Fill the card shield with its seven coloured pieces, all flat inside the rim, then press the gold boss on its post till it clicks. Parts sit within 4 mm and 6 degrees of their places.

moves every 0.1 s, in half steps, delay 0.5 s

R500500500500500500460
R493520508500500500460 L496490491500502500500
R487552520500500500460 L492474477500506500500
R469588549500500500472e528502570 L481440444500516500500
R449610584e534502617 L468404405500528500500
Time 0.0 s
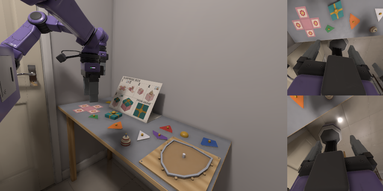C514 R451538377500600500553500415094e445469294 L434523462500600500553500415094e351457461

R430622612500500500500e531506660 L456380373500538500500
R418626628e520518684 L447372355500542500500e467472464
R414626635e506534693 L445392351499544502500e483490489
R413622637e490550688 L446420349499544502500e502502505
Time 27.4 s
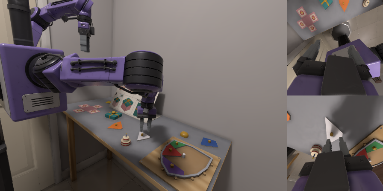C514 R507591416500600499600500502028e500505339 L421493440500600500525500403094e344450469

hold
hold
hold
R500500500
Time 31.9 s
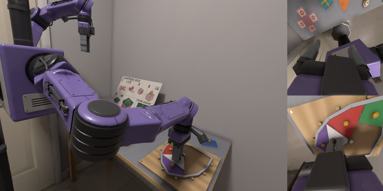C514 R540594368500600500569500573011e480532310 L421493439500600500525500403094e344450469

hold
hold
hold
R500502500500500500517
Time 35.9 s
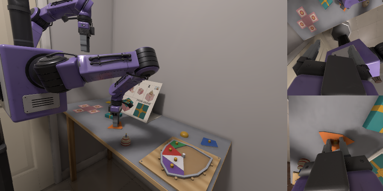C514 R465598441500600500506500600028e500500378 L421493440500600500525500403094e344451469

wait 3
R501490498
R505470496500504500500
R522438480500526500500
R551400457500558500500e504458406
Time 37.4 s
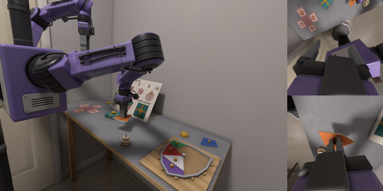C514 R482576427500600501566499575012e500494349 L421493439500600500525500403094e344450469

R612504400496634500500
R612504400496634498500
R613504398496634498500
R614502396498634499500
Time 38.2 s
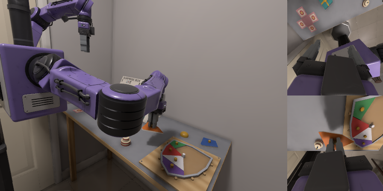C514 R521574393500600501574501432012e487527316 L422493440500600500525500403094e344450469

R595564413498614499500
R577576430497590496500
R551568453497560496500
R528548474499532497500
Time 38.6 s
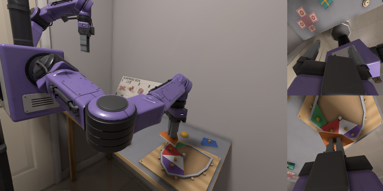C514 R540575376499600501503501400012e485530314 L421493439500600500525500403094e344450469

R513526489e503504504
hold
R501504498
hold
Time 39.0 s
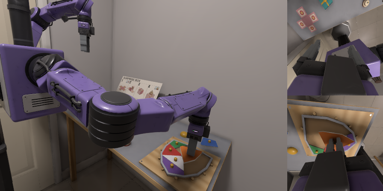C514 R554586363499600500448500415012e486527315 L422493439500600500525500403094e344450469

hold
hold
hold
hold
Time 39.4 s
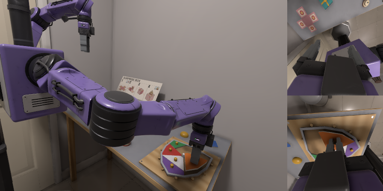C514 R556590362500600500443500418012e487528315 L421493440500600500525500403094e344450469

R500506500
R499514502500502500500
R499520502
R499520502
R498516499
R498510499
R497508496
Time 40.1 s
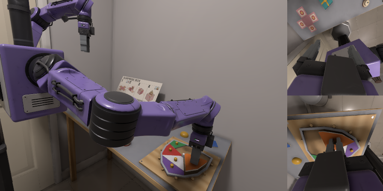C514 R556591362500600500443500418012e487528315 L421493439500600500525500403094e344450469

R497506496
hold
R498504499
hold
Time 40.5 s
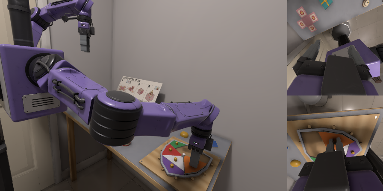C514 R556594362500600500442500418012e487528315 L422493440500600500525500403094e344450469

hold
hold
hold
hold
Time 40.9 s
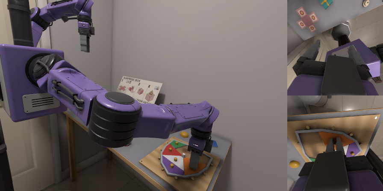C514 R556595361500600500442500418012e486528315 L422493440500600500525500403094e344450469

R500500500500500500516
hold
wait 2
R503490499
R506472494
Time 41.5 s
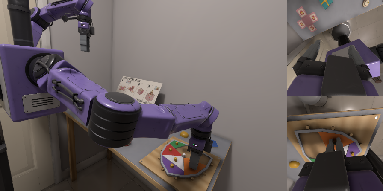C514 R555595361500600500442500418016e486528315 L421493440500600500525500403094e344450469

R522454473500494500500
R547446444500486500500
R567454420500478500500
R575472413500476500500
R564488425498480499500
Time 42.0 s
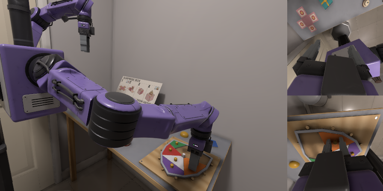C514 R556594361500600500442500418028e486528315 L422493440500600500525500403094e344450469

R547496448498486499500
R525498471
hold
hold
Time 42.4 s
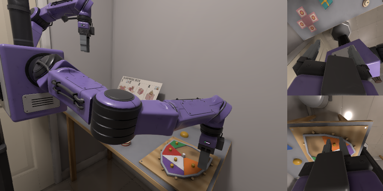C514 R564586352500600501450500414028e489524317 L421493440500600500525500403094e344450469

hold
hold
B501500501
B508500505
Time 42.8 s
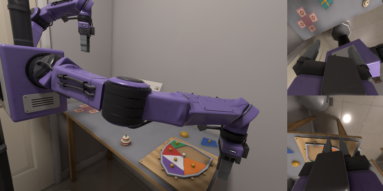C514 R571585343500600500457500410028e492519320 L422493440500600500525500403094e344450469

B522500513
R503500504 B537501522
R506502510 B549501530
R505502512 B556502534
B558502534
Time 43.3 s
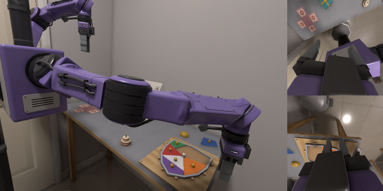C514 R572585343500600500457500410028e492519321 L422493440500600500525500403094e344450470

B554502532
B545501525
B532501518
R498498492 B516500509
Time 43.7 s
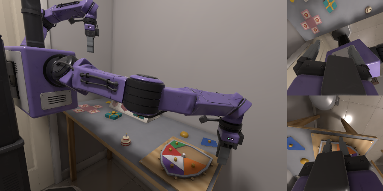C514 R584585370500600500463500407028e508519347 L427493456500600500532500405094e348450483

hold
hold
hold
hold
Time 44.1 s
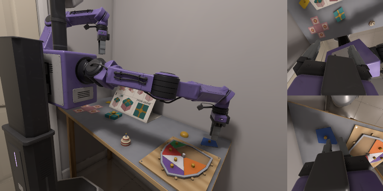C514 R597585408500600499472499404028e522519374 L433493480500600500540500408094e352450496

hold
hold
hold
hold
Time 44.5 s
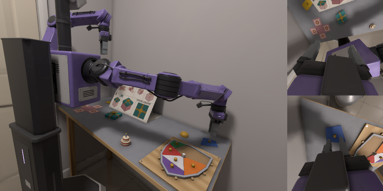C514 R598585410500600500472500404028e523519375 L433492480500600500541500409094e352450497

hold
hold
R498530504
R496556503
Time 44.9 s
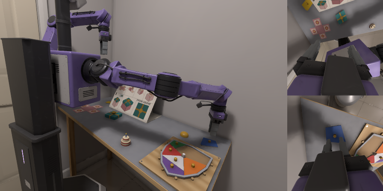C514 R598585411500600500473500404028e523519375 L434493481500600500541500409094e352450497

R497566501
R497556501
R499538502
R499522502
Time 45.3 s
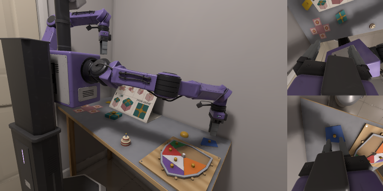C514 R598585411500600500473500404028e523519375 L434493481500600500541500409094e352450497

R499510502
hold
R500502500
hold
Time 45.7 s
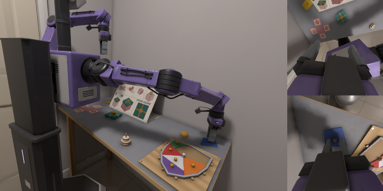C514 R597596411500600500473500404028e524516379 L434493481500600500541500409094e352450497

hold
hold
hold
R500500500500500500472
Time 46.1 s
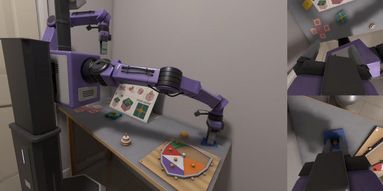C514 R597598411500600500472500404028e525515379 L433493481500600500541500409094e352450497

hold
hold
hold
R496490498
R495472497500502500500
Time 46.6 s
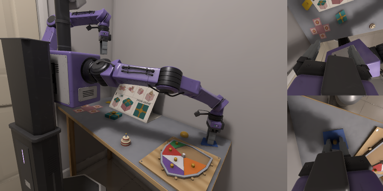C514 R597598411500600500473500404027e525515380 L433493481500600500541500409094e352450497

R481456485502506501500
R463446464500514500500
R445444438500522500500
R427456408498530499500
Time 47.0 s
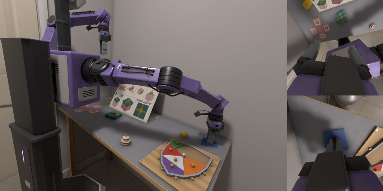C514 R597598411500600500472500404011e525515379 L434493481500600500541500409094e352450497

R410474385497538501500e403582415
R400490374497540501500e393568416
R401496377497540501500e391550424
R414502398497534501500e406532442
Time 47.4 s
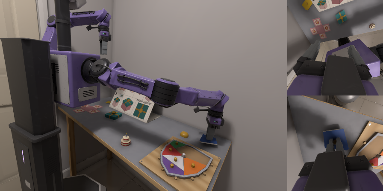C514 R592589407500600501466501406011e517530368 L434493481500600500541500409094e352450497

R435508423499526502500e426520460
R459516455498516504500e455512478
R479520477
R492516493499504502500
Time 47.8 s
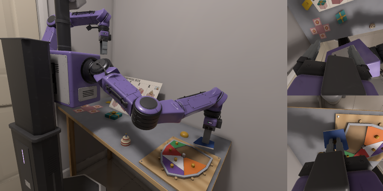C514 R576586387501600501446501416011e499543353 L433493481500600500541500409094e352450497

hold
hold
hold
R500500500
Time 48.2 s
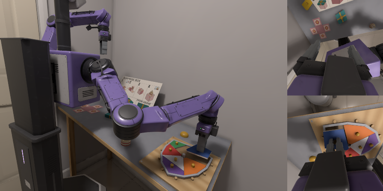C514 R568588377500600500436500423011e490546348 L433493481500600500541500409094e352451497

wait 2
R502508501500498500500
R504516502
R504522502
R502520501
R500516500
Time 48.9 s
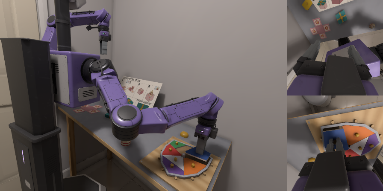C514 R567589376500600500436500423011e489546348 L434493481500600500541500409094e352451497

R498512499
R501508498
R502506496
R502504496
